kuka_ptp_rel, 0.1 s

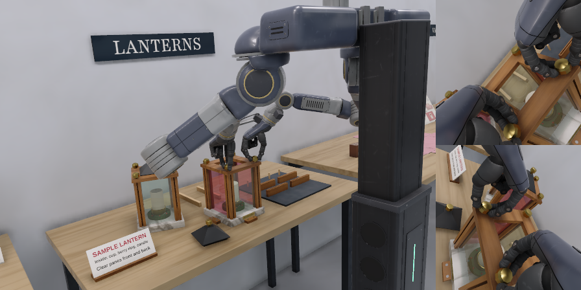R joints 55 55 -90 111 53 -65 5, 439 -89 226, 0 0 -100, 68 73 0, 16, tips 14 31 124, 24 64 125, 6 62 125, -10 40 60, -21 41 54. L joints 38 56 -92 113 28 -78 53, 439 44 226, 0 0 -100, -94 33 0, 17, tips 15 -31 125, 24 -63 125, 6 -62 125, -10 -40 60, -21 -40 54. Torso joints 694. Base. Camera -505 792 591, 78 -59 -23, -62 -78 -8

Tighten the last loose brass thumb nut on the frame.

R: PTP_REL {A1 -0.90, A2 -1.78, A3 0.15, A4 1.47, A5 -5.91, A6 -3.09, A7 7.63}
R: GRIP(1.2)
R: SET_thumb({thumb_x 0.0, thumb_y 3.6, thumb_z -1.1})
R: SET_index({index_x 0.2, index_y -1.1, index_z -0.3})
R: SET_middle({middle_x 0.1, middle_y -1.4, middle_z -0.1})
R: SET_little({little_x 0.1, little_y -0.2, little_z -1.5})
L: PTP_REL {A1 1.97, A2 2.76, A3 -0.35, A4 -2.20, A5 10.02, A6 6.48, A7 -13.27}
L: GRIP(1.8)
L: SET_ring({ring_x 0.1, ring_y -1.0, ring_z -1.4})
L: SET_little({little_x 0.0, little_y -0.5, little_z -1.3})
